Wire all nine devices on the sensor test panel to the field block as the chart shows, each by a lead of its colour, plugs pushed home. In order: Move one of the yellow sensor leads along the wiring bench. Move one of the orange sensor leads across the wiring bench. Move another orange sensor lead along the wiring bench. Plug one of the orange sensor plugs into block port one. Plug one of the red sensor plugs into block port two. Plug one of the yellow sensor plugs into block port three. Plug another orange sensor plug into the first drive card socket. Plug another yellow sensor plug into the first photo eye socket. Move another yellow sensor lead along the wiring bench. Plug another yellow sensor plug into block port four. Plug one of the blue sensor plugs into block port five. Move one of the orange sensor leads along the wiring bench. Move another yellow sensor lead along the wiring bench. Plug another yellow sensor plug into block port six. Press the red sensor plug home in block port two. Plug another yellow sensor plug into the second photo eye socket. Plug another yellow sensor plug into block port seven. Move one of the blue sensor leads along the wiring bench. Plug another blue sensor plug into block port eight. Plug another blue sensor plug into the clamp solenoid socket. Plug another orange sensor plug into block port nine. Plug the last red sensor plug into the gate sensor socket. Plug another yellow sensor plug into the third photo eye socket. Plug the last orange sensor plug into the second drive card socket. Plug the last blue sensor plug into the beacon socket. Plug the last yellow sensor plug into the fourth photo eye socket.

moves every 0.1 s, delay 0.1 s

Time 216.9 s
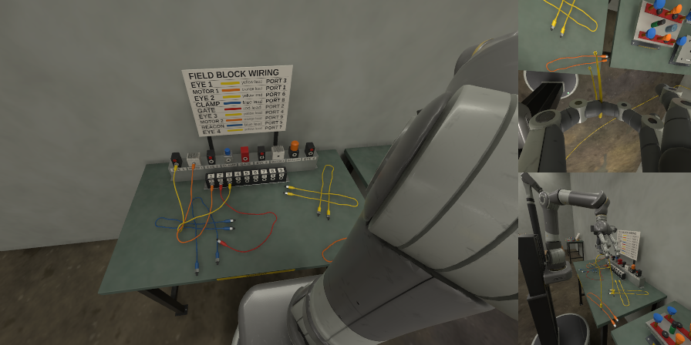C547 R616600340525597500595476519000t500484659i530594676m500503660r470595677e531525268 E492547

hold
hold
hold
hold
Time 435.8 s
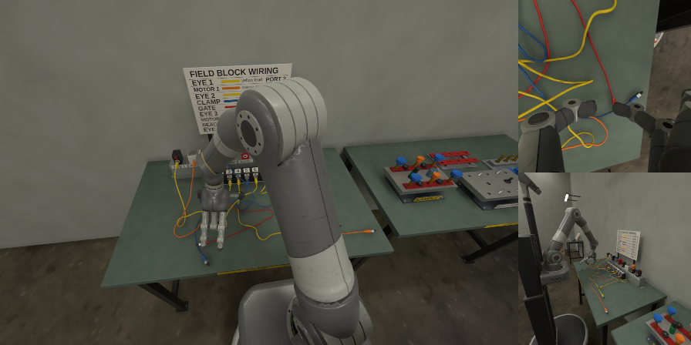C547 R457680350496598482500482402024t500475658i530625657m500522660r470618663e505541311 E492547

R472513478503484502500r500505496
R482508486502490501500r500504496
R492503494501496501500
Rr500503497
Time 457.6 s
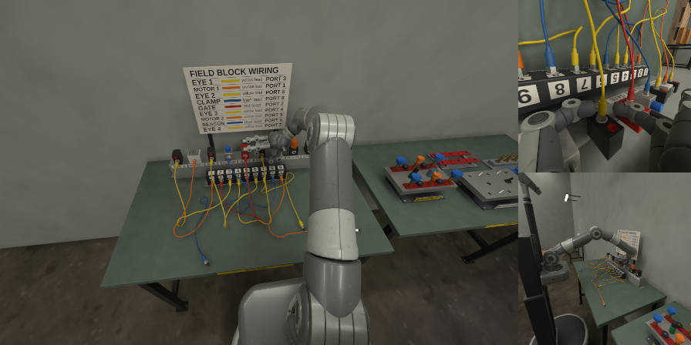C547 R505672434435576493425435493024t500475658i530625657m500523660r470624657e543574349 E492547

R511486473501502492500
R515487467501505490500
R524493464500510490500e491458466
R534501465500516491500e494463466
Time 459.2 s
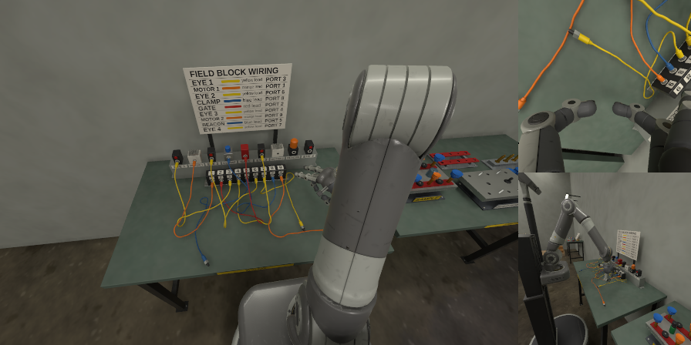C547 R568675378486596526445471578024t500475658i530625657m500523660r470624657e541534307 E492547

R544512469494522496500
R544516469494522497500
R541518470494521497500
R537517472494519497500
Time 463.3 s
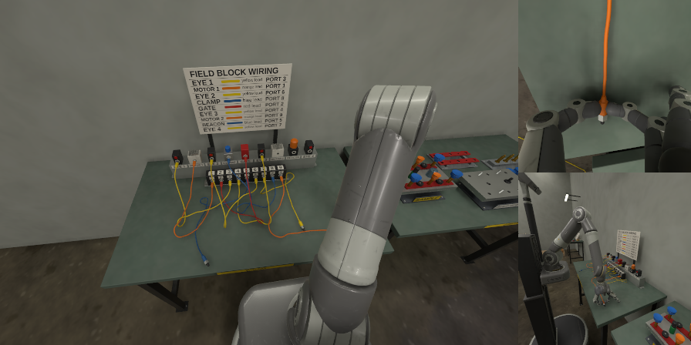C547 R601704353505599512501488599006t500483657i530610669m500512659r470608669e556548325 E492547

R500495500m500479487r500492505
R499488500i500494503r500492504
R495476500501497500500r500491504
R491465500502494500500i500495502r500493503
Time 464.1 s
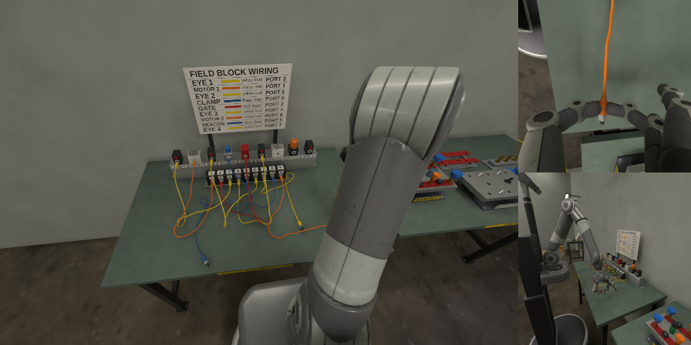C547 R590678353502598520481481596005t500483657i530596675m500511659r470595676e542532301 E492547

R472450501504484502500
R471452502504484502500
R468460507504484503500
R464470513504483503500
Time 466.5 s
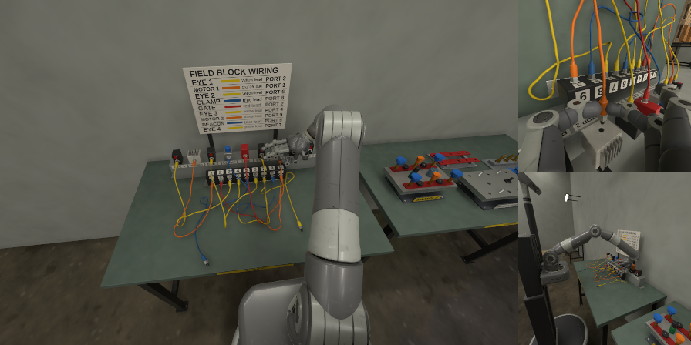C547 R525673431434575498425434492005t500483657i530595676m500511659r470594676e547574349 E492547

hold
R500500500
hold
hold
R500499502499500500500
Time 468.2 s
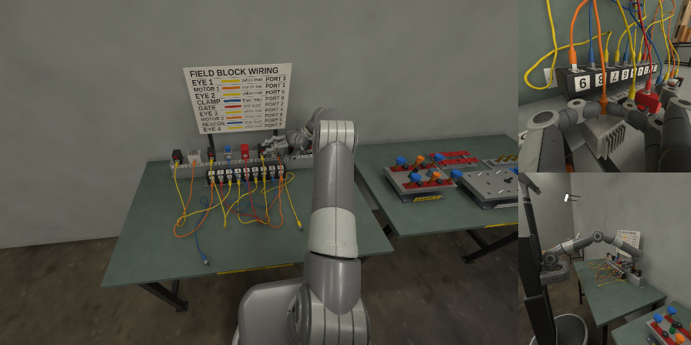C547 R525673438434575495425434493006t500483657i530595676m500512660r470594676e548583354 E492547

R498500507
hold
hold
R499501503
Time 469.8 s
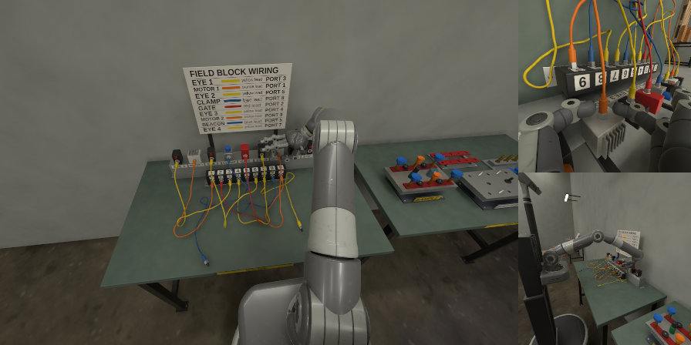C547 R525673438434575495425434492025t500475658i530618662m500523660r470617663e548582353 E492547

R500499499i500505496
R502497497r500503497
R504495495500500499500
R507491488500500497500
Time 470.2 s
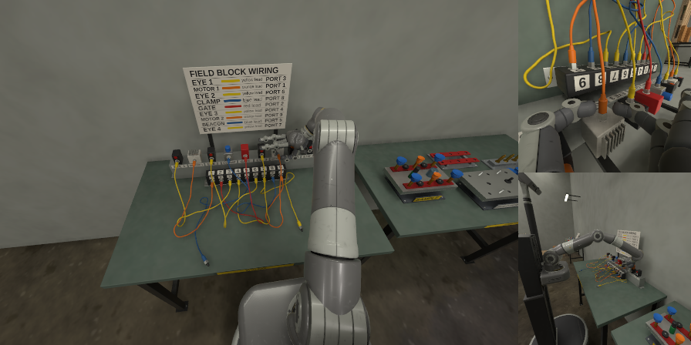C547 R525673437434575495425434493024t500475658i530624657m500523660r470624658e548581352 E492547

R507487480500500495500
R503485471500503493500e483458477
R496486465500507490500
R487493464500513491500
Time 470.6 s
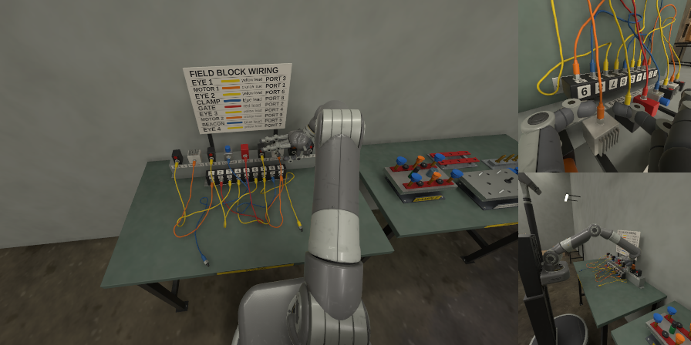C547 R527668429440580497421440494024t500475658i530624657m500522660r470624657e544569346 E492547

R480500465500518493500
R476504465499521493500
R471505463499525494500
R467506460499528495500
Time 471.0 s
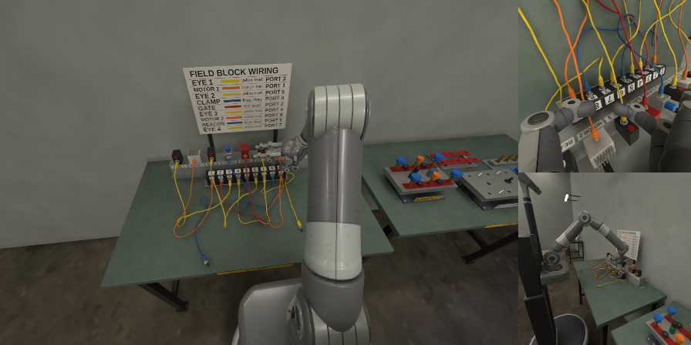C547 R518668412452587514416450521024t500475658i530624657m500522660r470624657e530545325 E492547

R467507459498529495500
R469506460497528494500
R473505466497524495500
R477503472498520497500
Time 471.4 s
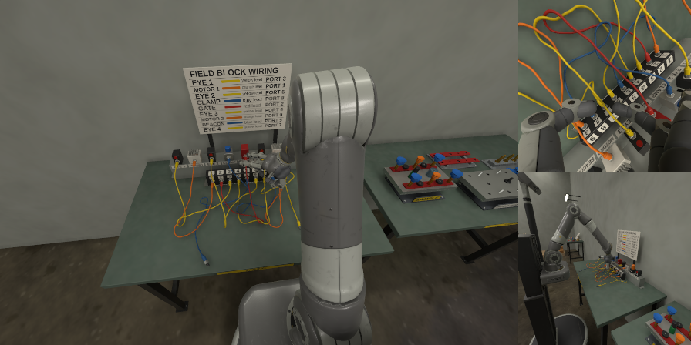C547 R505671397466590528428456553024t500475658i530624657m500522660r470624657e522537310 E492547

R479503475498518497500
R479503477498516497500
R481503479498515498500
R483503480497515498500
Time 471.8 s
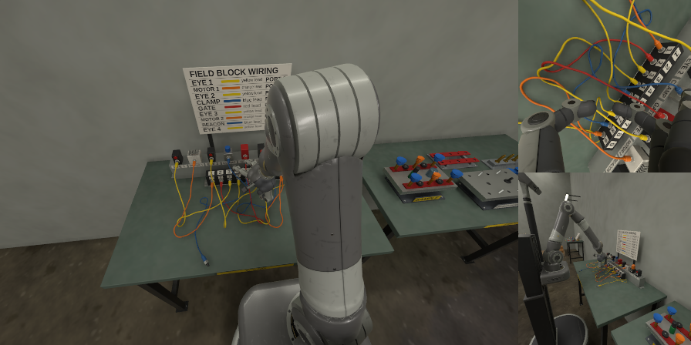C547 R495672384480592533447461575024t500475658i530624657m500522660r470624657e513533297 E492547

R484502480497514498500e480500482
R483503480498514498500e481500483
R483503481498515498500e478502482
R483503480497515499500e477504481
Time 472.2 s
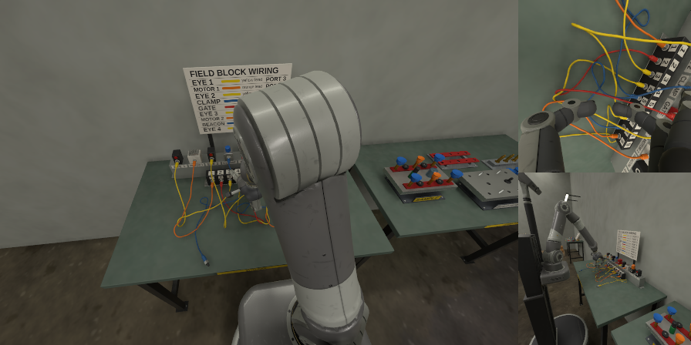C547 R488673375490594533464465587024t500475658i530624657m500522660r470624657e504533289 E492547

R483502479497515499500e477504480
R483502479497515499500e478505481
R480503477497518499500e477506479
R476504472496521499500e476508477
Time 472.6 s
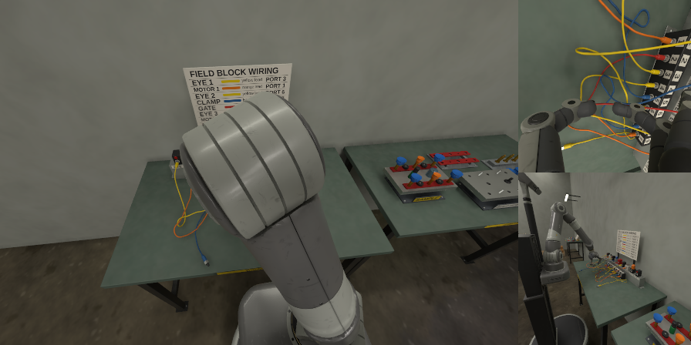C547 R481674367497595531483469593024t500475658i530624657m500522660r470624657e497534282 E492547

R474504468496523499500e474510475
R470506464495526499500e469514471
R466509459494529500500e466519470
R464513457494531501500
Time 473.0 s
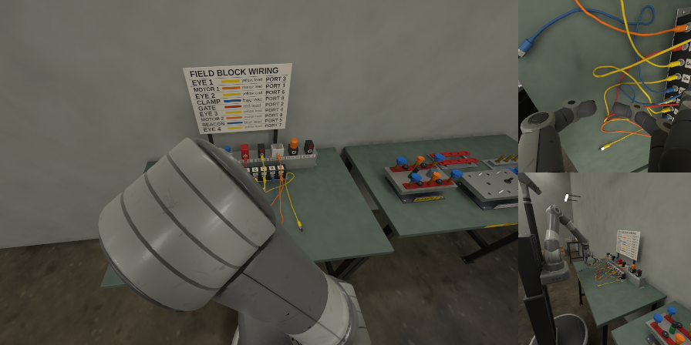C547 R467677350510597522523476594024t500475658i530624657m500522660r470624657e481541267 E492547

R465516458495531502500
R467517459495530503500
R469515462495527503500
R476511471496520503500
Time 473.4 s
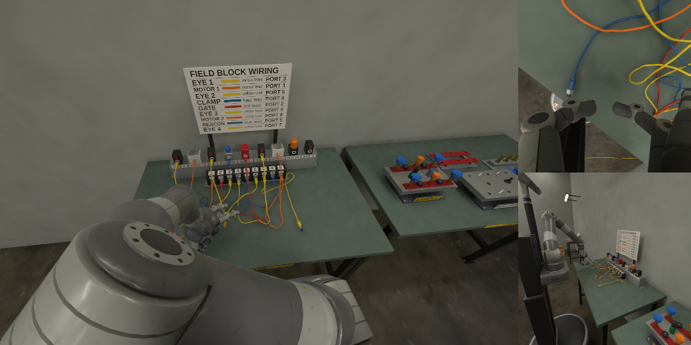C547 R452683332514599510564483575024t500475658i530624657m500522660r470624657e470550256 E492547

R484508481497514503500
R493504491498507502500
R498501498
hold
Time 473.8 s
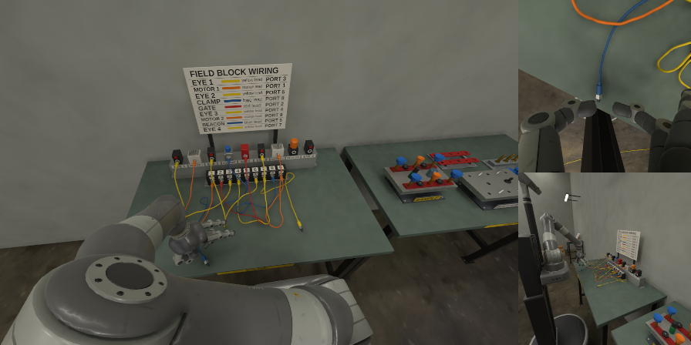C547 R446686324513599504577487563024t500475658i530624657m500522660r470624657e468552254 E492547

hold
R501506500
R501513500500501500500
R500521499
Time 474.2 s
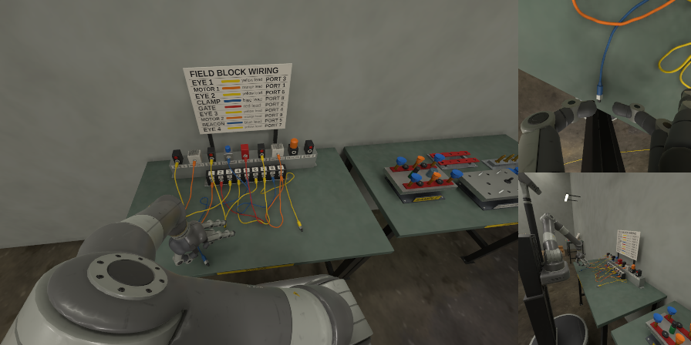C547 R446688324513599504577488563024t500475658i530624657m500522660r470624657e466553255 E492547

R500526499
R500526500
R500523500
R500517500
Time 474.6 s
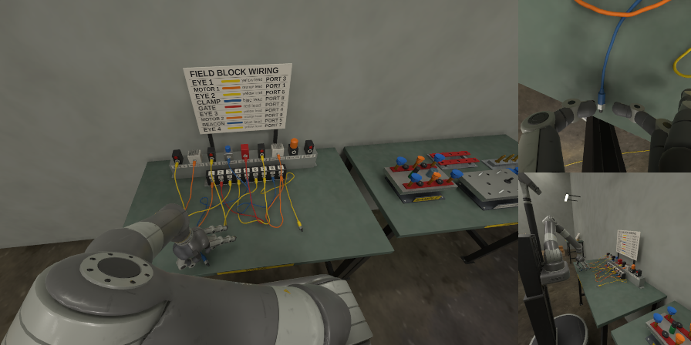C547 R446699324513599504577487562024t500475658i530624657m500522660r470624657e460559258 E492547

R500511500
R500507499
R500504500
hold
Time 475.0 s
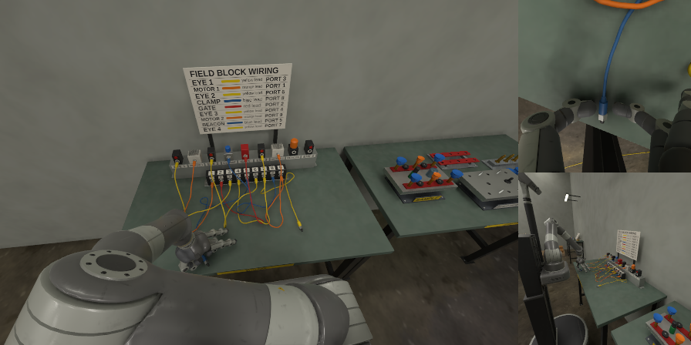C547 R446704324513599504577488562024t500475657i530624657m500522660r470624657e458561260 E492547

hold
hold
Rt500503501m500496500
Rt500504501m500495500
hold
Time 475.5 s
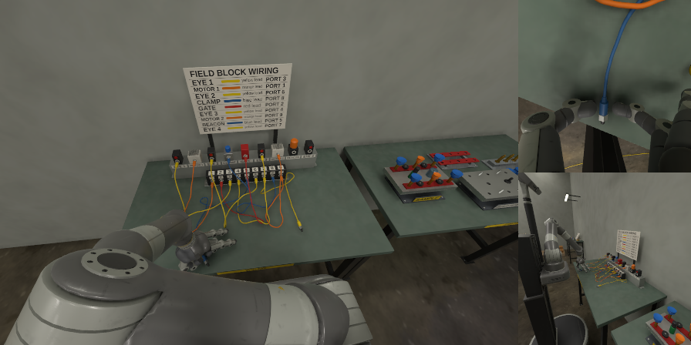C547 R446704324512599504577488562021t500477657i530624657m500521660r470624657e459561260 E492547

R501501500t500503501m500495500
Rt500503501m500495500
Rm500495500
Rt500503500m500495500
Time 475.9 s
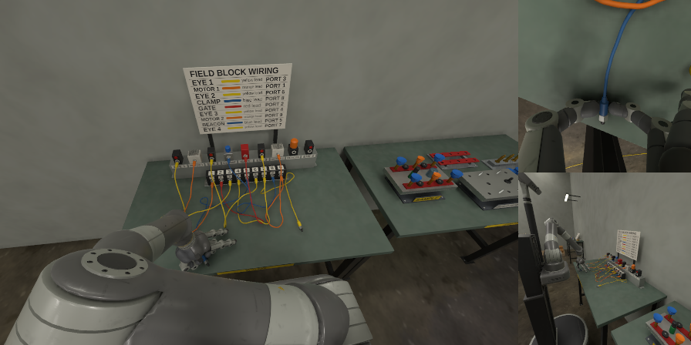C547 R446704324512599504577488562011t500481658i530624657m500515660r470624657e459561260 E492547

Rt500501499m500496498
Rt500506496i500496504m500489493r500496504
Rt500511493i500493506m500481487r500493506
Rt500512493i500493506m500479487r500493506
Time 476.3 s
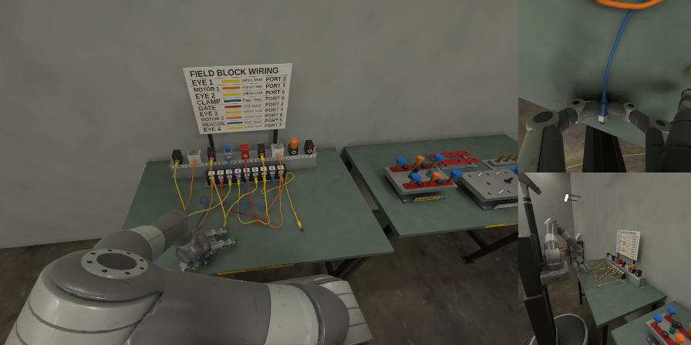C547 R446704324513599504577488562007t500482657i530623659m500513659r470623658e458561260 E492547

Rt500513494i500492506m500479488r500492506
Ri500492506r500492506
Ri500492506r500492506
Rt500513493i500492505m500479487r500492505
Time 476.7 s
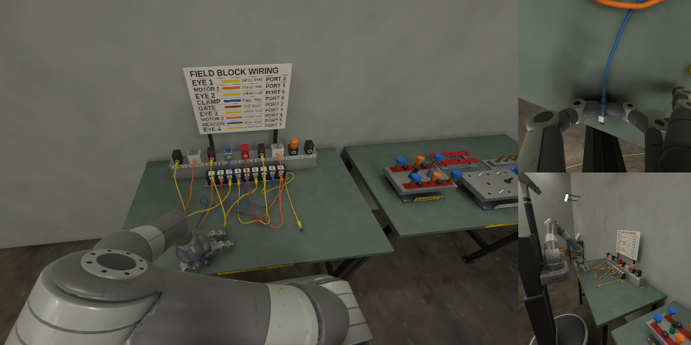C547 R446704324513599504577488562005t500483657i530613666m500512659r470613666e458561260 E492547

R501500500i500492505r500492505
R503497502500500499500r500492505
R506492506501499499500i500494504r500492505e501499496
R513487512502495498500e505494498
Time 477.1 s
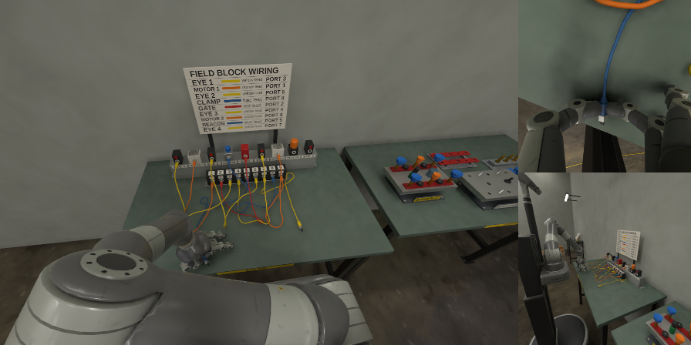C547 R447704324513599504577487562005t500483657i530605672m500512659r470605672e459561260 E492547

R521484518502491497500e509489504
R529485525502486497500i500500499
R534487529502481498500
R535486530503479498500t500514493i500501499m500477486
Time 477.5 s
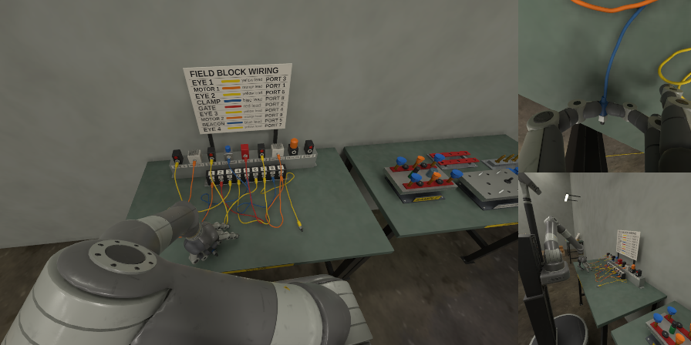C547 R456697332516598509567483572005t500483657i530600675m500512659r470599675e462557262 E492547

R534484529503480498500i500496502
R531480527503480498500
R528476526504480498500
R527474524504481498500
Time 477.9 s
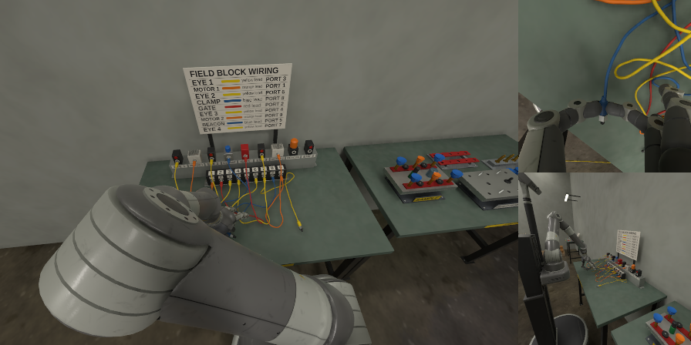C547 R471690345514598517541479589005t500483657i530598675m500512660r470599675e473547271 E492547

R527473523504481498500
R527473524505481499500
R527474524505482499500
R528477524504481499500
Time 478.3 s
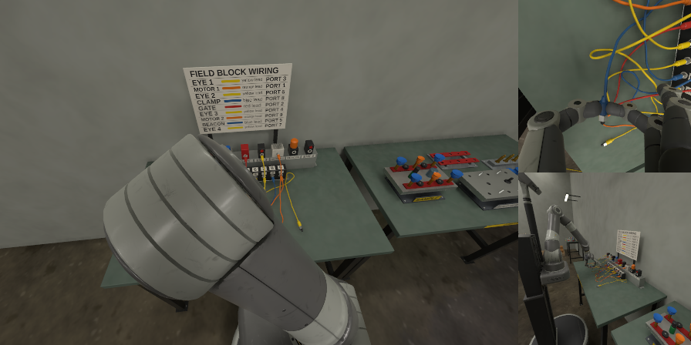C547 R484676357507596528508471595005t500483657i530597676m500512660r470599675e494534275 E492547

R528480524504480500500
R529483523504481500500
R527485521504483500500e534492509
R523488519503485501500e526495506
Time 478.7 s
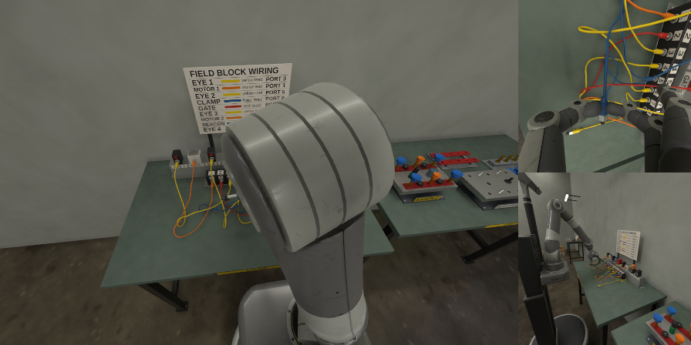C547 R496668368498594535480466592005t500483657i530597676m500512660r470599675e512528280 E492547

R521490516503486501500e522497506
R520490515503487501500e519497505
R520490515502487501500e515498505
R518492515502487501500
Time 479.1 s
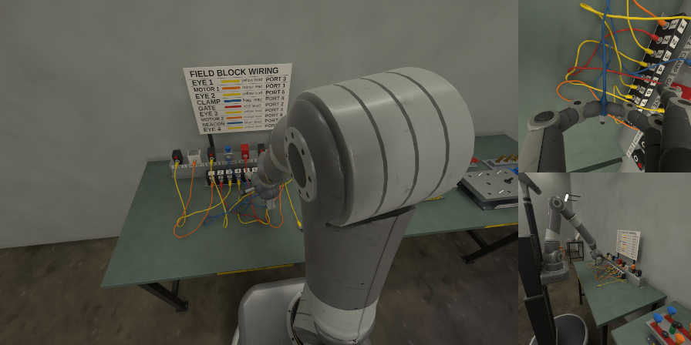C547 R506663375488592537461461584005t500483657i530597676m500512660r470599675e521527282 E492547

R517493515502488501500
R518493514502488501500
R518495515502487502500
R519498518503486502500
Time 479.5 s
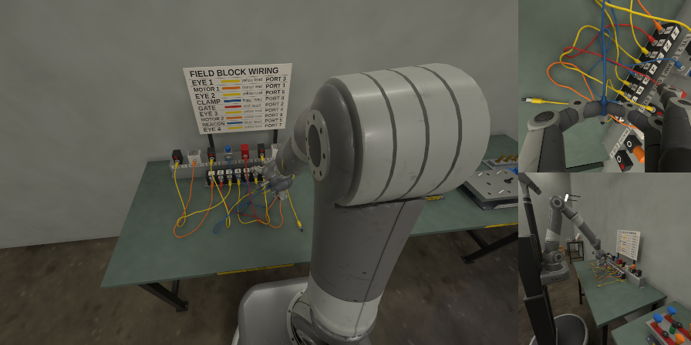C547 R514660382480591537447458574005t500483657i530597676m500512660r470599675e524528287 E492547

R520500520503486502500
R522501521503484502500
R525502524503481503500
R528504529503479504500
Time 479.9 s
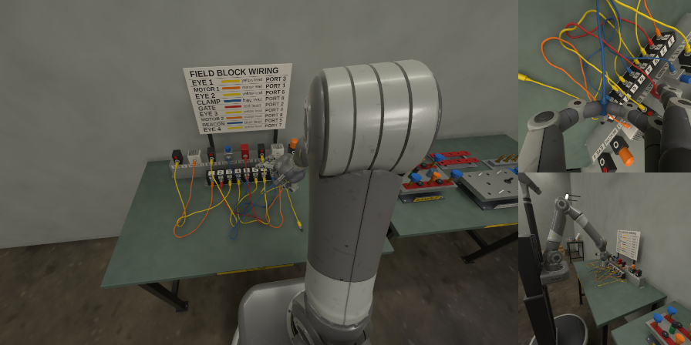C547 R523660391468588534432454557005t500483657i530597676m500512660r470599675e525532300 E492547

R531506533502477505500
R532507536502475505500
R531510537502475505500
R527513536502475505500e526543556
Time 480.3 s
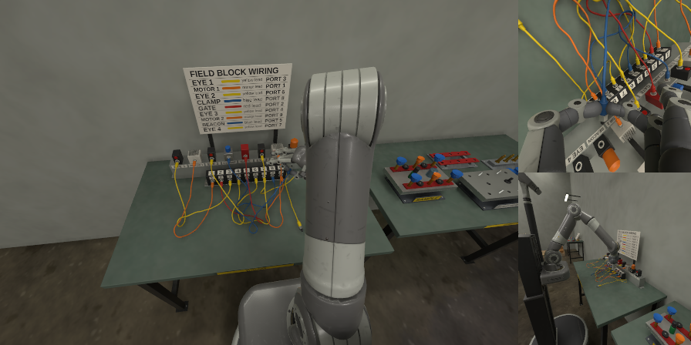C547 R536662405452585522420447528005t500483657i530597676m500512660r470599675e533545325 E492547

R522514535501477505500
R516515534500481505500
R513515533500484505500
R509514532501488505500e532544526
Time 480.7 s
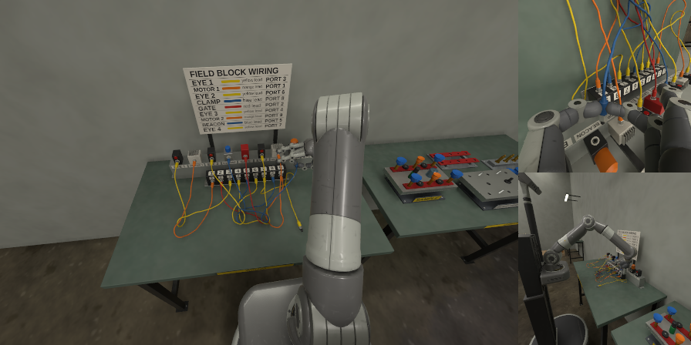C547 R545669420441580504419441500005t500483657i530597676m500512660r470599675e545567345 E492547

R504512531501494505500
R501508524501498505500
R498505515
R498502508501500501500
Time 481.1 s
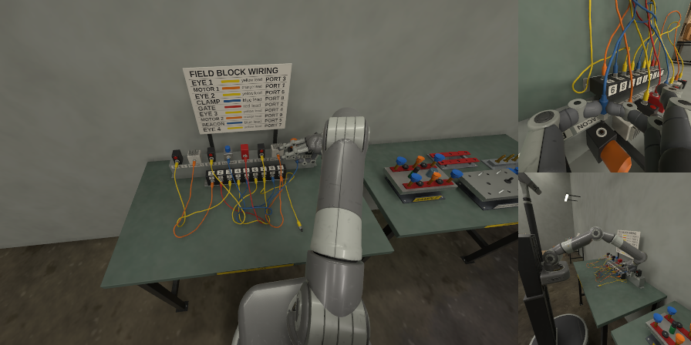C547 R547673431435576498424435492005t500483658i530597676m500512660r470599675e553580351 E492547

hold
hold
hold
hold
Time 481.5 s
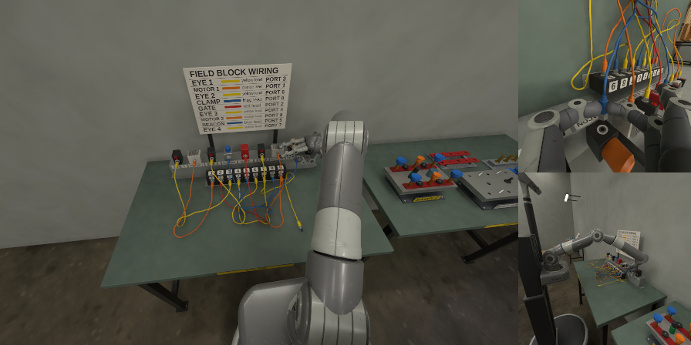C547 R546674433435576498425435492005t500483658i530597676m500512660r470599675e554582352 E492547

hold
R501499502499500500500
R501498504497499500500
R501498506496498500500
